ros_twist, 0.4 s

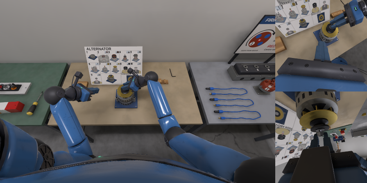R 561 127 172, 16 73 -66, -98 22 0, 18. L 456 264 267, 59 -38 -71, -53 -85 1, 0. Base. Camera 100 5 849, 53 4 -84, 8 -100 0

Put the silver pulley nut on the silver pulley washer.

right_twist: {linear: {x: 0.001, y: 0.000, z: 0.000}, angular: {x: -0.01, y: 0.00, z: -0.71}}
right_gripper: {position: 0.000}
left_twist: {linear: {x: 0.000, y: 0.000, z: 0.000}, angular: {x: 0.00, y: 0.00, z: 0.00}}
left_gripper: {position: 0.000}
cmd_vel: {linear: {x: 0.000, y: 0.000}, angular: {z: 0.000}}
